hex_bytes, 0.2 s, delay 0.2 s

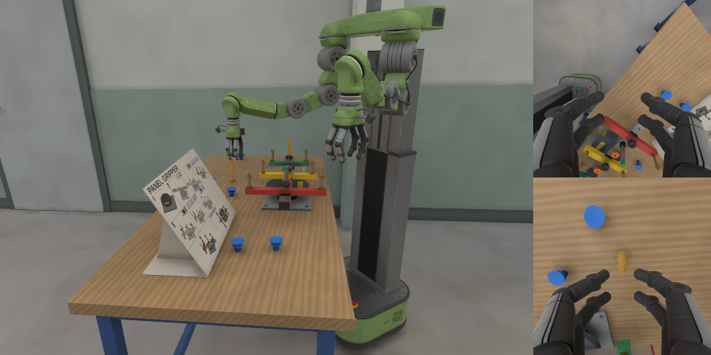R -162 433 1564, 0 100 0, 21 0 98, 34, tips 18 -25 147, 18 25 147, -18 25 146, -18 -25 147. L 234 276 973, -1 100 0, -84 0 -54, 51, tips 18 33 147, 18 -33 147, -18 -34 146, -18 34 147. Base. Camera 572, -1 33 94, 100 2 0

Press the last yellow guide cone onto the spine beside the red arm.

7FD80291B800800800BBC80080080080080080080080080080080080080080080080080080097A800800800800800800800800800800800800800800800
